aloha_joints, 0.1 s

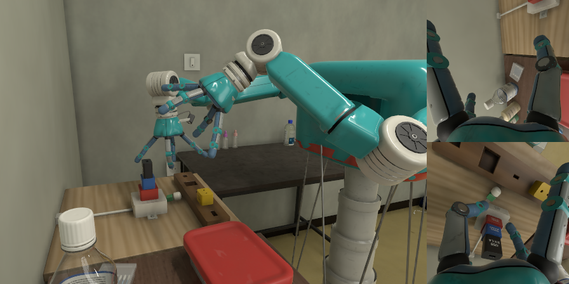R joints 75 30 -47 59 -107 104 153, 576 -184 123, -7 5 -100, 42 91 2, 43, tips 0 -28 123, 94 0 110, 0 28 123, -96 0 108. L joints 71 17 -31 87 -147 86 -97, 621 16 272, 70 -31 -65, -69 -54 -48, 126, tips 0 73 123, 96 0 108, 0 -73 123, -96 0 108. Torso joints 427. Base. Camera 838 573 383, -45 -86 -25, -89 46 1
[1.238, 0.302, -0.539, 1.526, -2.568, 1.493, -1.701, 1.00, 0.000, 0.073, 0.123, 0.096, 0.000, 0.108, 0.000, -0.073, 0.123, -0.096, 0.000, 0.108, 1.306, 0.530, -0.812, 1.034, -1.866, 1.814, 2.673, 0.34, 0.000, -0.028, 0.123, 0.094, 0.000, 0.110, 0.000, 0.028, 0.123, -0.096, 0.000, 0.108, 0.427, 0.000, 0.000, 0.000]

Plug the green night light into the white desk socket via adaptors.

[1.238, 0.302, -0.539, 1.526, -2.568, 1.493, -1.701, 1.00, 0.000, 0.073, 0.123, 0.096, 0.000, 0.108, 0.000, -0.073, 0.123, -0.096, 0.000, 0.109, 1.233, 0.529, -0.828, 1.065, -1.885, 1.760, 2.710, 0.35, 0.000, -0.029, 0.124, 0.097, 0.000, 0.108, 0.000, 0.028, 0.123, -0.096, 0.000, 0.109, 0.427, 0.000, 0.000, 0.000]
